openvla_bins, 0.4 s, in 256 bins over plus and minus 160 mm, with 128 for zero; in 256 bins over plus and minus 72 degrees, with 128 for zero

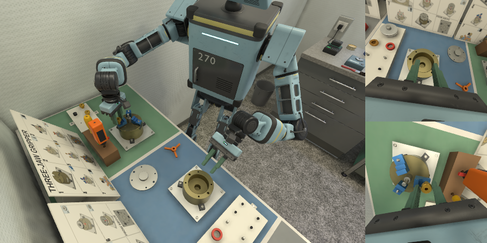R -293 -10 855, -6 68 73, -37 66 -65, 31. L 98 167 698, -60 79 10, -67 -57 48, 32. Base. Camera 771, 5 -68 -73

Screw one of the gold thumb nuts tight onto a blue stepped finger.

128 128 128 132 70 66 72 128 128 128 128 128 128 73 128 128 128
